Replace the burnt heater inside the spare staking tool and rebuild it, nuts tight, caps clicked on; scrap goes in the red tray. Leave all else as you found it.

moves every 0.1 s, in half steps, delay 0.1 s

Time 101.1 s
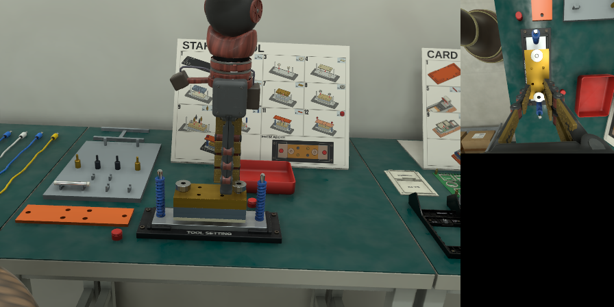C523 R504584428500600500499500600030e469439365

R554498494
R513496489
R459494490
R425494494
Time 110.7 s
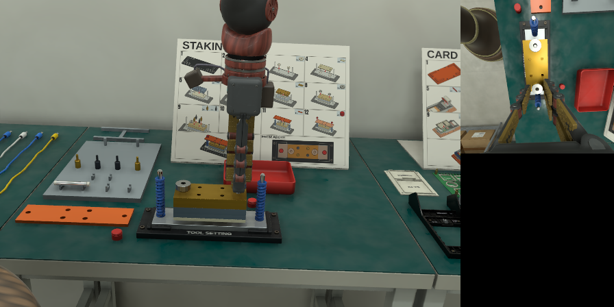C523 R509584429500600500499500600030e471439365

hold
hold
hold
R498498499500492500500
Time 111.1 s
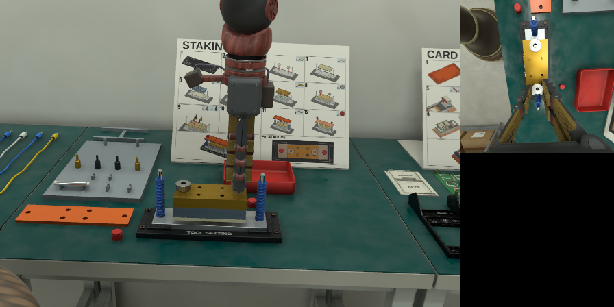C523 R509584429500600500499500600023e471439365

R498498499500458500500
R498498499500422500500
R498498499500404500500
R498498499500400500500
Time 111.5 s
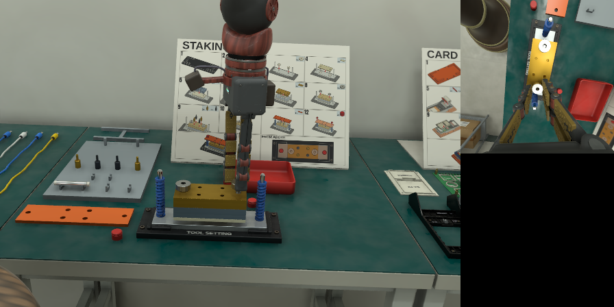C523 R509584429500600500470500595023e471439365

R498498499501398498500
R497498498501398498500
R497498498500398500500
R498498499500400500500
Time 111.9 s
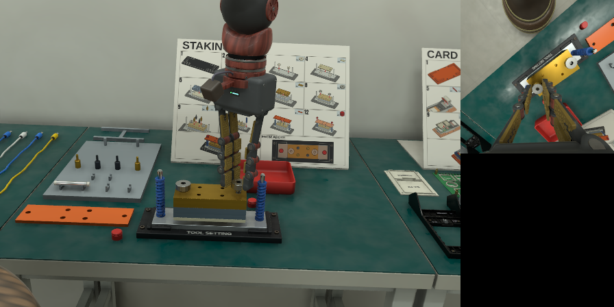C523 R509584429500600500413500549023e471439365

R497498498500400500500
R497498498500398500500
R497498498500398500500
R497498498500400500500
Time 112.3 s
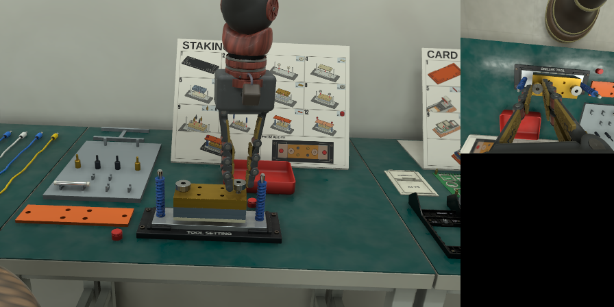C523 R509584429500600500403500476023e471439366

R497498498501400498500
R497496498501406498500
R497494498500440500500
R497490498500478500500
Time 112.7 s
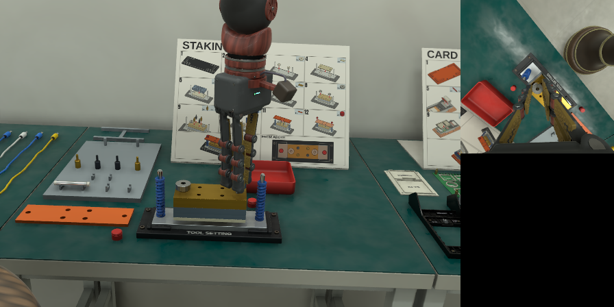C523 R509584429500600500443500418023e470439365

hold
hold
hold
hold
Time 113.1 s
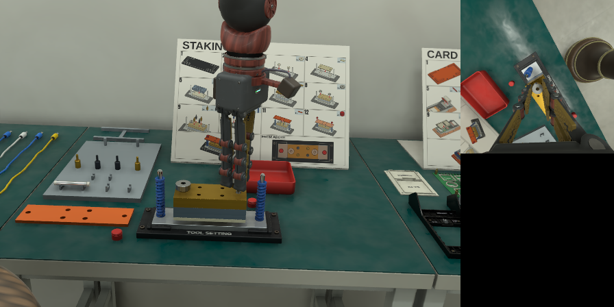C523 R508583429500600500452500412023e470439365

R501476498
R501456498500502500500
R504440500500510500500
R511442502500524500500
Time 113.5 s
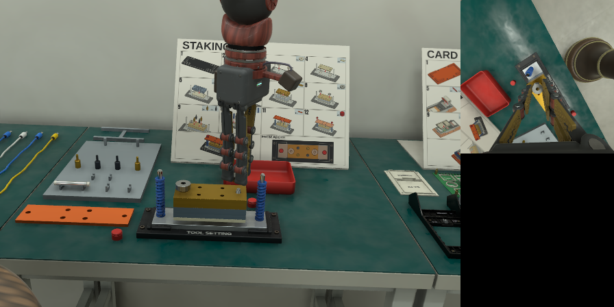C523 R509579429500600500451500413023e469437363

R526454508499552502500
R542470515499580502500
R550488517499592502500
R550498517500594500500
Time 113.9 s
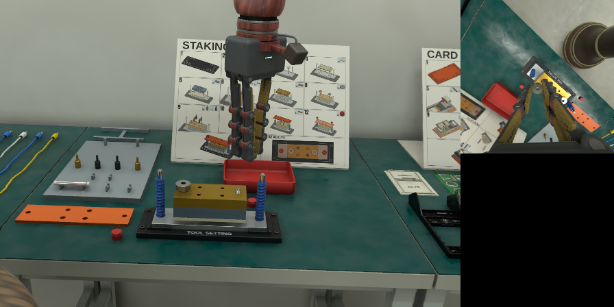C523 R514569431500600500423500436023e470434362

R551504516501596498500
R549510515501596498500
R547520515500596500500
R548528516500596500500
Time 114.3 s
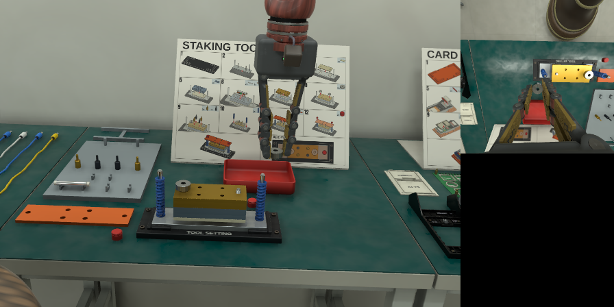C523 R525571435499600500400499502023e477440365

R550542517501596498500
R548556516501594498500
R541576512501584498500
R533590510501568498500
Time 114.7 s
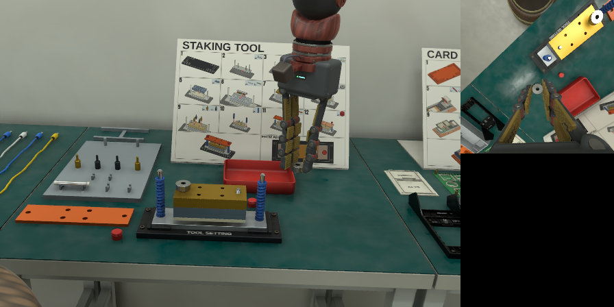C523 R536580439499600499425500566023e485450371

R519590507501542498500
R505576503501518498500
R498552499502506497500
R497530498
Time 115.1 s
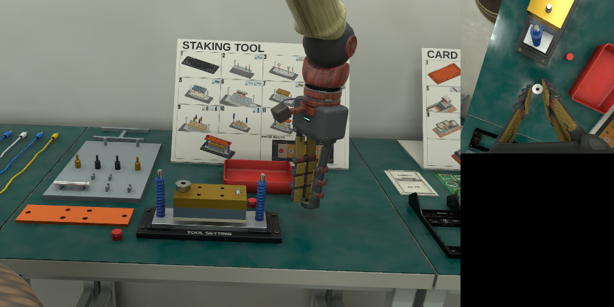C523 R542599441499600499452500588023e491464376

R497512498
hold
hold
R498500499500500500510
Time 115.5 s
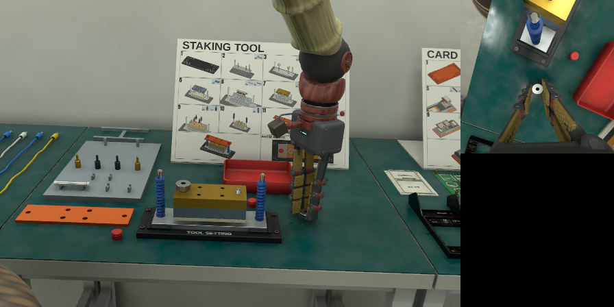C523 R542604441500600500453500588023e492466377

R497500498500500500508
hold
hold
hold
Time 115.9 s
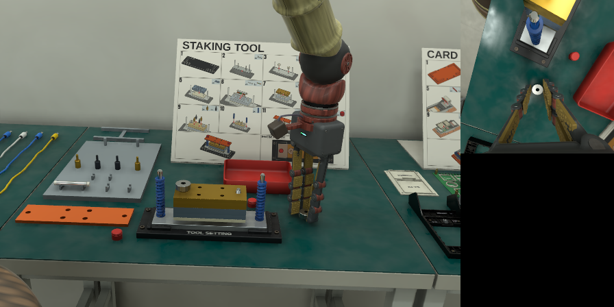C523 R542604441500600500453500588031e492467377

hold
R499482497
R498460499
R494434499500504500500
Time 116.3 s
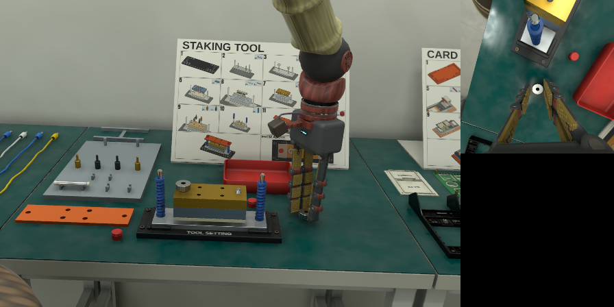C523 R542602440500600500453500588031e492466377

R486414496500512500500
R472404493500528500500
R455404490500546500500
R439414485499562502500
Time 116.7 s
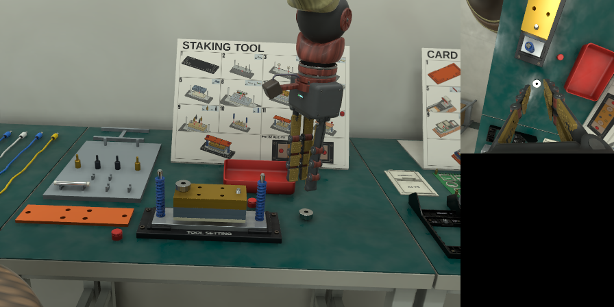C523 R538585440500600500466500594031e487454373

R427426483499576502500
R420442482499586502500
R416454481499588502500
R416464481499588502500
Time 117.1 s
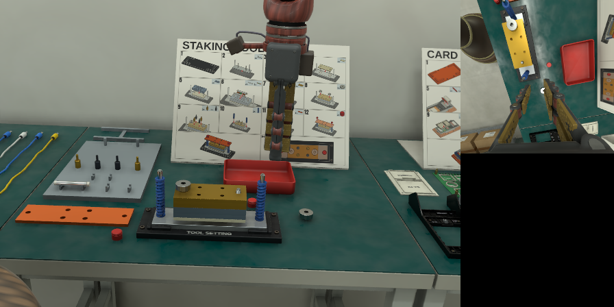C523 R523571436501600501523499597031e476440366

R416472481499590502500
R416482481501590503500
R418490482501588503500
R418498482499588502500
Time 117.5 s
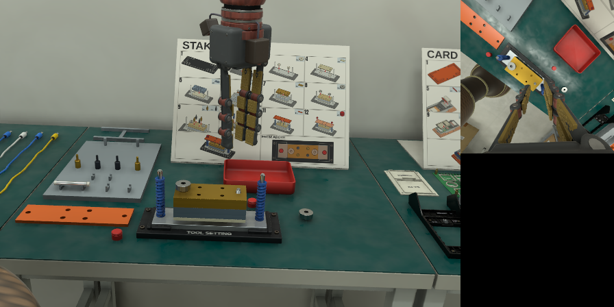C523 R505566433501600501578499563031e466432361

R418508482499588502500
R425520482501580503500
R438534483501566503500
R460540489499546502500
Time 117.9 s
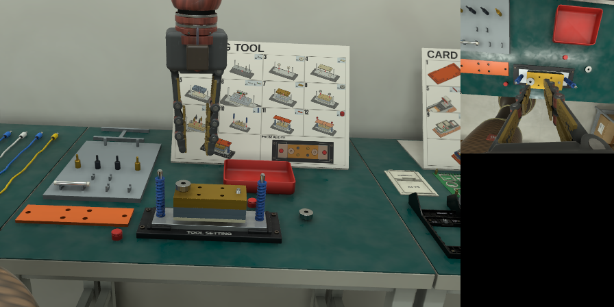C523 R488569430501600501600499507031e458429358

R481536496499522502500
R497526498
R501510498502500501500
R500498496
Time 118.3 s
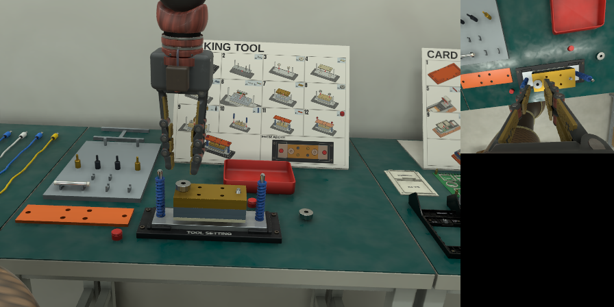C523 R485577429500600500600500492031e457431362

hold
hold
hold
hold
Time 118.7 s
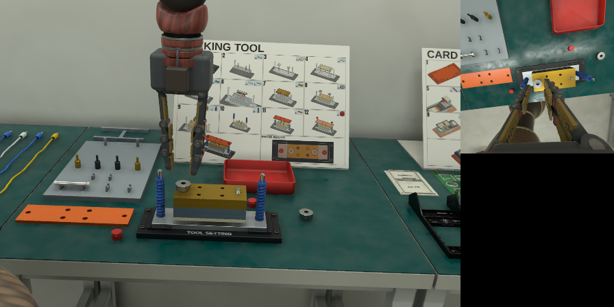C523 R485577429500600500600500492031e457431361

R501498498
hold
R502496497
hold
hold
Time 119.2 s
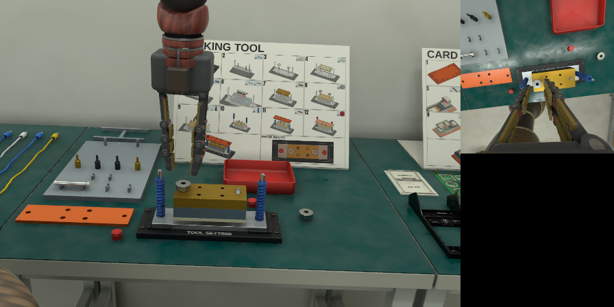C523 R485577429500600500600500492031e457431361

R498516499
R498534499
R501540498
R503530499
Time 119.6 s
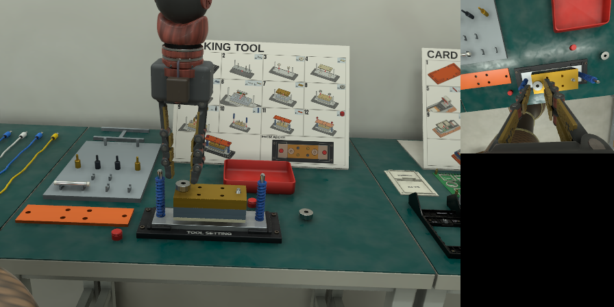C523 R485582429500600500600500492031e458433363

R499516497
R498504496
hold
hold
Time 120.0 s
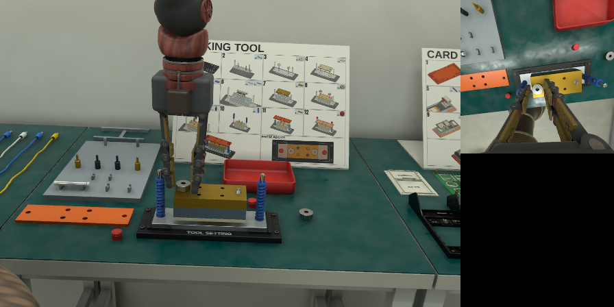C523 R485585429500600500600500492031e459436365

R501496498500500500485
hold
hold
hold
hold
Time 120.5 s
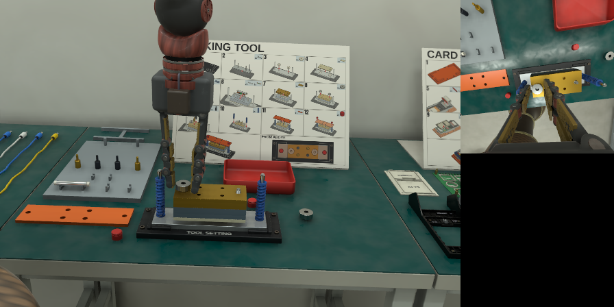C523 R485585429500600500600500492031e459436365

hold
hold
hold
hold
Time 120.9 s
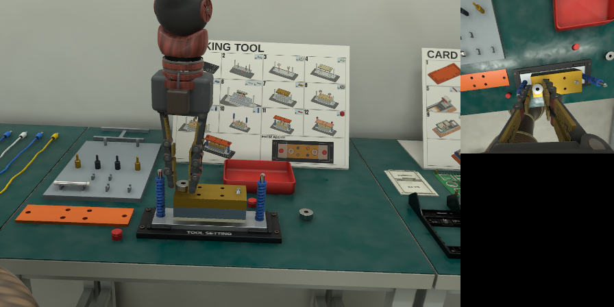C523 R485585429500600500600500492023e459436365

R501498498500500500492
R501498498500492500500
R501498498501454498500
R501498498501412498500
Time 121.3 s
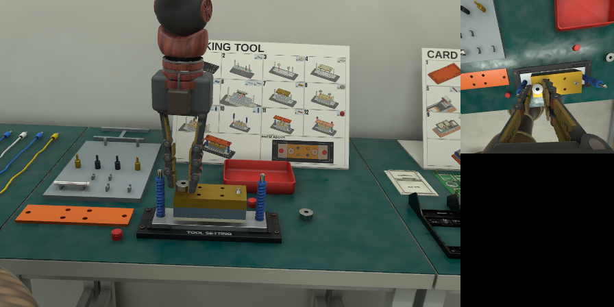C523 R485585429500600500600500498023e459436366

R501498498501392498500
R501498498501390498500
R501498498501388498500
R503498499501388498500
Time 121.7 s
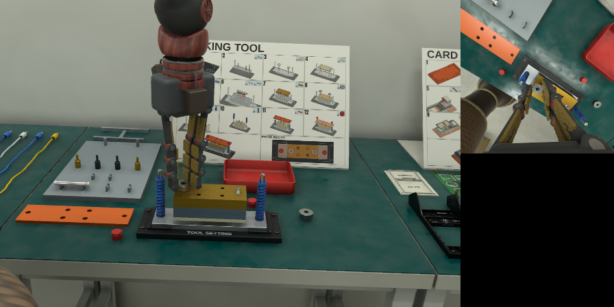C523 R485585429500600500572500569023e459436365

R503498499501388498500
R502498501501396498500
R502498501501434498500
hold
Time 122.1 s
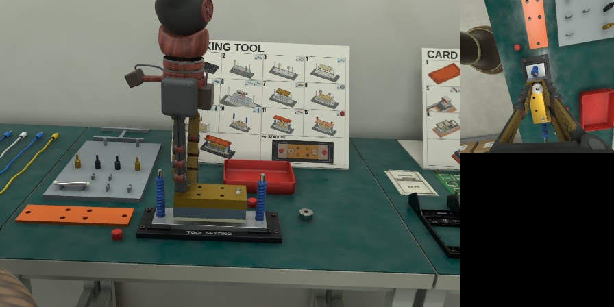C523 R485585428500600500504500600023e459436366

R500498500502496501500
hold
hold
R500498500501500498510
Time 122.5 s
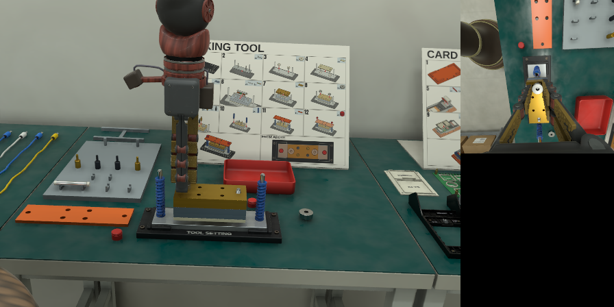C523 R485585428499600500499500600023e459436366

R500498500501500498508
hold
hold
hold
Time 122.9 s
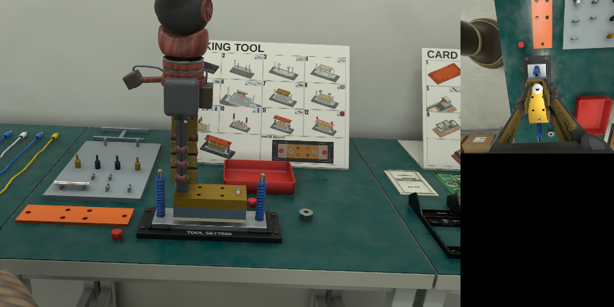C523 R485585429500600500498500600027e459436366

hold
R502496497
R520496498
R536496498
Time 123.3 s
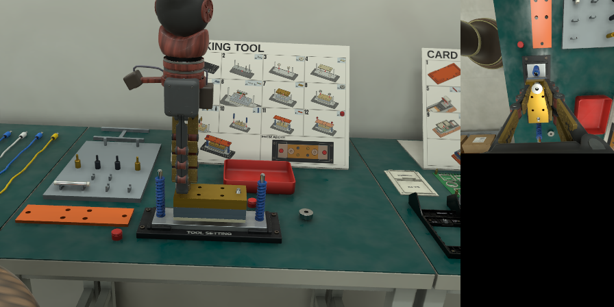C523 R485585429500600500499500600031e459436366

R529496494
R504496489
R460496489
R430496494
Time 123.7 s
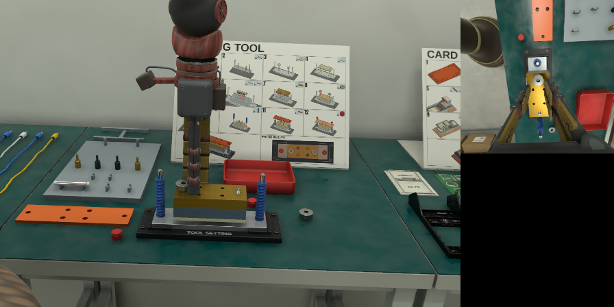C523 R489585428500600500499500600031e461436365

R442498501
R481498505
R535498504
R571496502
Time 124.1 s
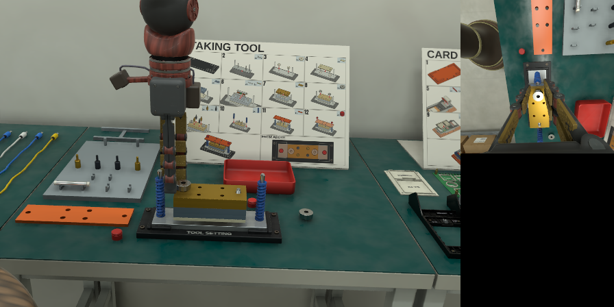C523 R481585428501600500499500600031e456435365

R557496494
R516496488
R460496489
R427496495
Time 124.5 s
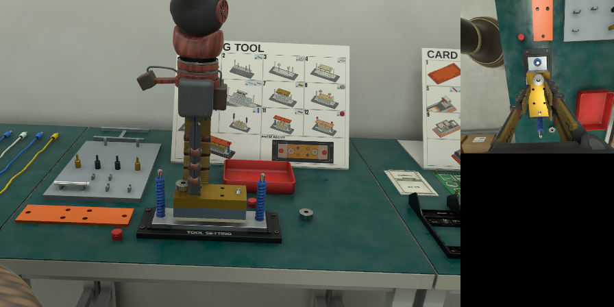C523 R489585428499600500499500600031e461436365

R438498499
R479498504
R535498507
R572496503
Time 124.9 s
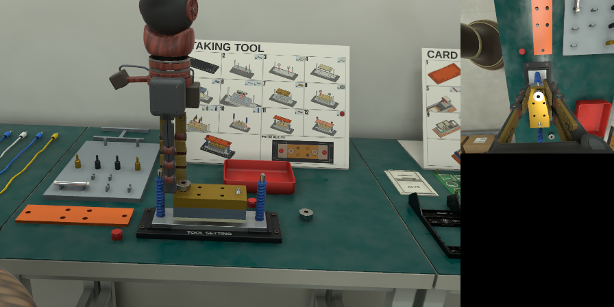C523 R481585428501600500499500600031e456435365

R557496494
R514496487
R460496489
R427496495
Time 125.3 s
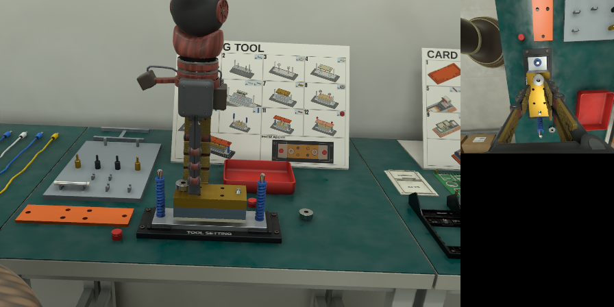C523 R489585428499600500499500600032e461436365

R438498499
R479498504
R535498504
R572496503
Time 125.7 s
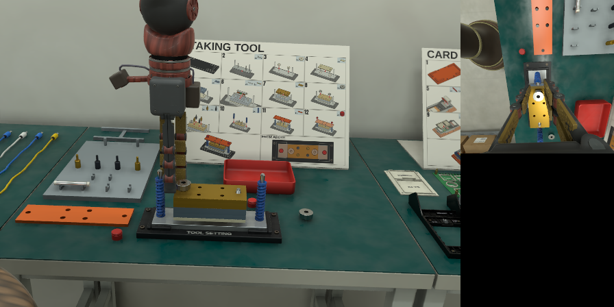C523 R481585428500600500499500600031e456435365

R559496495
R516496488
R459496490
R425496494
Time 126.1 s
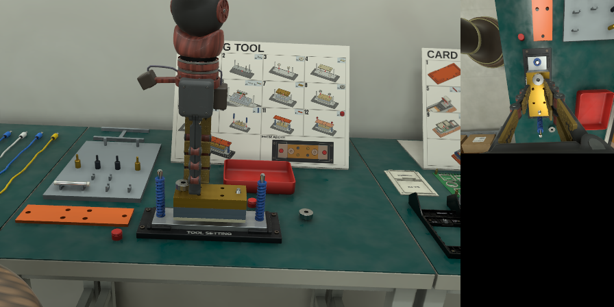C523 R490585428499600500499500600032e461436365

R440496500
R481498505
R536498505
R571496502
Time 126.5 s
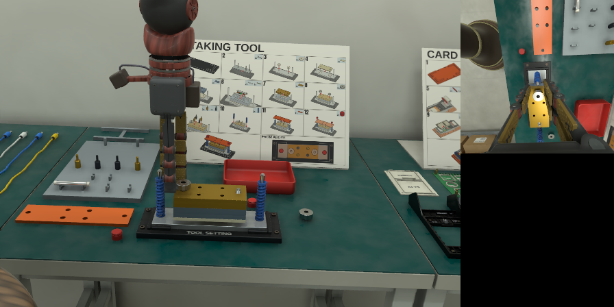C523 R481585429501600500499500600031e456435365

R557496494
R514498487
R460496489
R427496495
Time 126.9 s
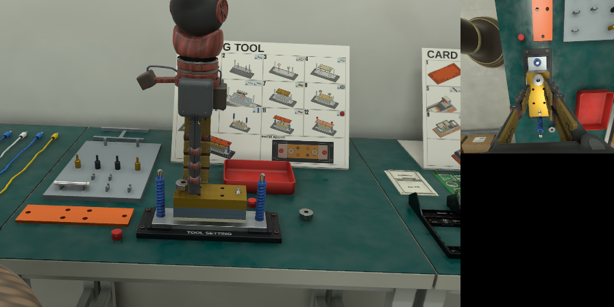C523 R489585428499600500499500600031e461436365

R440496500
R481498505
R536498505
R572496503
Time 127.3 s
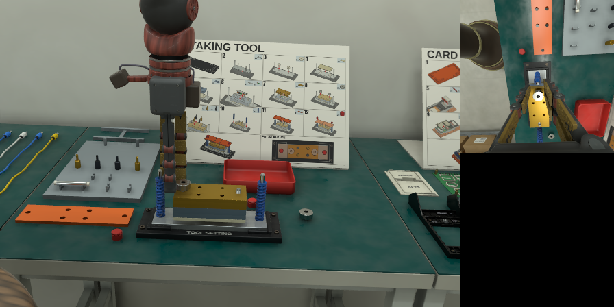C523 R481585429501600500499500600031e456435365

R556496500
R520498498
hold
hold
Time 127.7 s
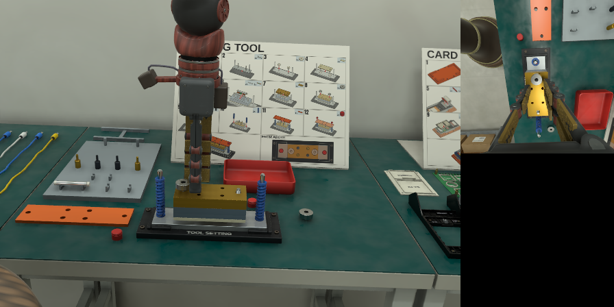C523 R490585429499600500499500600031e461437365

hold
hold
R500496493
R493496489
